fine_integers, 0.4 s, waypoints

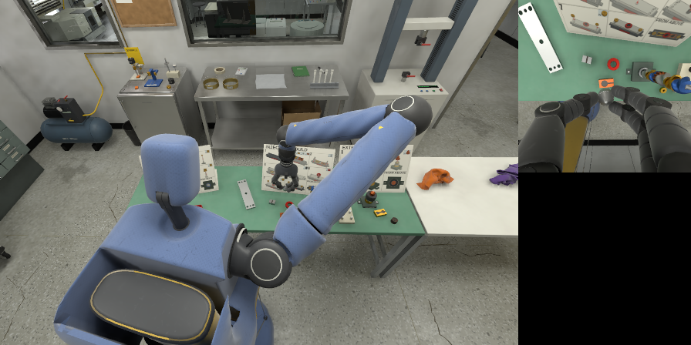R 585 -206 1022, 1 -1 -100, 15 -99 1, 18, tips 0 -21 176, 15 20 178, -15 18 177. Base. Camera -201 -302 2012, 64 19 -74, 25 -97 -3
58467,-20611,102184,31197,2432,89,1780,0,-2143,17602,1517,1952,17763,-1517,1822,17737,0,0,0

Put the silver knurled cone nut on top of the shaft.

60881,-31578,105779,30126,7955,64,335,0,-1090,17245,1517,1091,17490,-1517,1064,17472,-2,-1,-4
